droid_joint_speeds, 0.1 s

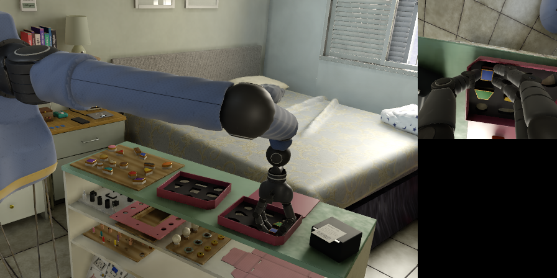R joints 100 84 -120 99 -70 -5 10, 553 -741 45, 0 -5 -100, -7 100 -5, 23, tips 0 -24 177, 15 22 178, -15 21 179. Torso joints 777. Base. Camera -597 -1172 798, 80 49 -35, 53 -84 5

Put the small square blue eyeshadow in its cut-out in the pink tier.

[0.01, 0.01, 0.01, 0.01, -0.01, 0.00, 0.01, 0.81, 0.000, -0.011, 0.001, 0.000, 0.000, 0.000, 0.000, 0.000, 0.000, 0.000, 0.000, 0.000, 0.00]
